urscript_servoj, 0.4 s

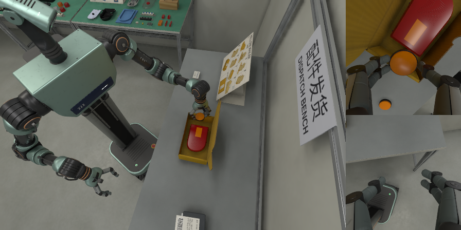R joints -28 29 138 25 -75 92, 369 -249 139, 47 17 -87, 34 -94 0, 72, tips 0 -45 145, 12 44 147, -12 44 147. L joints 11 27 99 33 -103 64, 484 358 121, 10 -8 -99, -52 -85 2, 53, tips 0 36 145, 12 -34 146, -12 -34 146. Torso joints 800. Base. Camera 748 -77 1076, -37 31 -88, 76 65 -9
servoj([-0.4954, 0.5027, 2.4103, 0.4349, -1.3052, 1.6068]) # right
rq_move(108) # right
set_thumb([0.000, -0.045, 0.145]) # right
set_index([0.012, 0.044, 0.147]) # right
set_middle([-0.012, 0.044, 0.147]) # right
servoj([0.1917, 0.4786, 1.7325, 0.5709, -1.8016, 1.1202]) # left
rq_move(147) # left
set_thumb([0.000, 0.036, 0.145]) # left
set_index([0.012, -0.034, 0.146]) # left
set_middle([-0.012, -0.034, 0.146]) # left
set_torso([0.800])
set_base([0.000, 0.000, 0.0000])

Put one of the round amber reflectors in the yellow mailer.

servoj([-0.4975, 0.5060, 2.4109, 0.4369, -1.3022, 1.6089]) # right
set_index([0.012, 0.045, 0.147]) # right
servoj([0.3653, 0.1023, 1.5790, 0.1772, -1.8382, 0.9017]) # left
rq_move(178) # left
set_thumb([0.000, 0.028, 0.144]) # left
set_index([0.012, -0.028, 0.145]) # left
set_middle([-0.012, -0.026, 0.145]) # left
set_base([0.000, 0.000, -0.0001])
